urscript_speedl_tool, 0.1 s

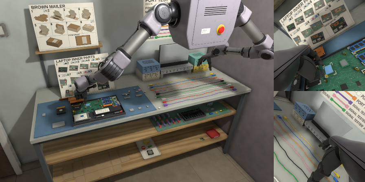R 556 642 1455, 0 100 0, -58 0 81, 96, tips 15 -12 123, 26 105 124, 5 106 125, -16 106 122, -40 102 103. L -362 750 1110, 4 100 2, 49 0 -87, 7, tips 15 -31 124, 22 -62 125, 5 -44 74, -11 -40 66, -27 -38 60. Base. Camera 814, 0 52 86, 100 0 0

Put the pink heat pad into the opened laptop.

speedl(in_tool([0.000, 0.000, 0.000, 0.00, 0.00, 0.00]), a=5) # right
rq_move(0) # right
set_thumb([0.000, 0.000, 0.000]) # right
set_index([0.000, 0.000, 0.000]) # right
set_middle([0.000, 0.000, 0.000]) # right
set_ring([0.000, 0.000, 0.000]) # right
set_little([0.000, 0.000, 0.000]) # right
speedl(in_tool([0.001, 0.003, -0.003, 0.00, 0.00, 0.00]), a=5) # left
rq_move(235) # left
set_thumb([0.000, 0.000, 0.000]) # left
set_index([0.000, 0.000, 0.000]) # left
set_middle([0.000, 0.000, 0.000]) # left
set_ring([0.000, 0.000, 0.000]) # left
set_little([0.000, 0.000, 0.000]) # left
set_base([0.000, 0.000, 0.00])
